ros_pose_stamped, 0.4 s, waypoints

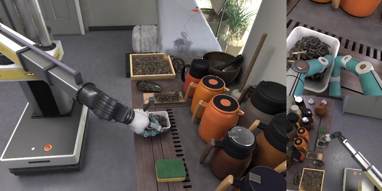R 545 729 38, -11 73 -67, 97 -6 -23, 1, tips 0 -11 146, 7 5 146, -5 5 147. Camera 1039 626 666, -74 6 -67, 8 100 1
pose: {position: {x: 0.5449, y: 0.7292, z: 0.0376}, orientation: {x: -0.696, y: -0.593, z: -0.212, w: 0.345}}
gripper: {position: 0.0012}
thumb: {thumb_x: 0.0000, thumb_y: -0.0107, thumb_z: 0.1463}
index: {index_x: 0.0066, index_y: 0.0045, index_z: 0.1464}
middle: {middle_x: -0.0051, middle_y: 0.0050, middle_z: 0.1467}

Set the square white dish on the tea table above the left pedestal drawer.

pose: {position: {x: 0.5458, y: 0.7286, z: 0.0426}, orientation: {x: -0.691, y: -0.591, z: -0.221, w: 0.353}}
gripper: {position: 0.0060}
thumb: {thumb_x: 0.0000, thumb_y: -0.0140, thumb_z: 0.1452}
index: {index_x: 0.0095, index_y: 0.0060, index_z: 0.1452}
middle: {middle_x: -0.0080, middle_y: 0.0065, middle_z: 0.1454}
